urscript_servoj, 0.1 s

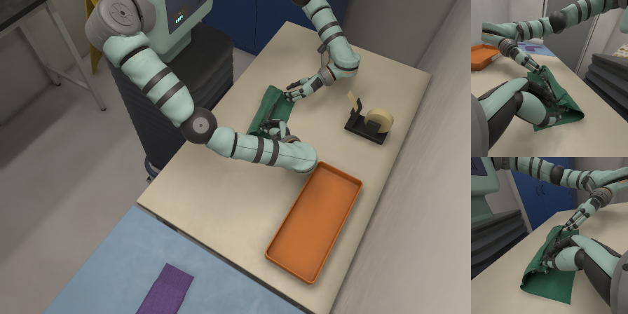R joints 58 21 -53 43 163 -132 2, 395 -85 31, -85 -8 -52, -9 100 0, 0, tips 14 44 103, 19 52 105, 4 43 105. L joints 54 36 -61 64 159 -102 -7, 391 98 33, -81 -13 -57, -15 99 0, 19, tips 12 -24 104, 18 -55 105, 3 -56 106. Torso joints 271. Base. Camera 659 -655 883, -28 44 -85, 85 53 -1
servoj([1.0146, 0.3603, -0.9238, 0.7489, 2.8447, -2.2987, 0.0332]) # right
rq_move(255) # right
set_thumb([0.014, 0.044, 0.103]) # right
set_index([0.019, 0.052, 0.105]) # right
set_middle([0.004, 0.043, 0.105]) # right
servoj([0.9463, 0.6274, -1.0594, 1.1174, 2.7683, -1.7784, -0.1254]) # left
rq_move(195) # left
set_thumb([0.012, -0.024, 0.104]) # left
set_index([0.018, -0.055, 0.105]) # left
set_middle([0.003, -0.056, 0.106]) # left
set_torso([0.271])
set_base([0.000, 0.000, 0.0000])

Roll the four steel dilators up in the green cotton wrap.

servoj([1.0129, 0.3598, -0.9235, 0.7491, 2.8420, -2.2970, 0.0310]) # right
set_thumb([0.019, 0.079, 0.077]) # right
set_index([0.016, 0.026, 0.092]) # right
set_middle([0.004, 0.029, 0.097]) # right
servoj([0.9294, 0.6410, -1.0041, 1.1570, 2.6990, -1.7729, -0.1159]) # left
rq_move(196) # left
set_thumb([0.012, -0.023, 0.104]) # left
set_middle([0.003, -0.055, 0.106]) # left
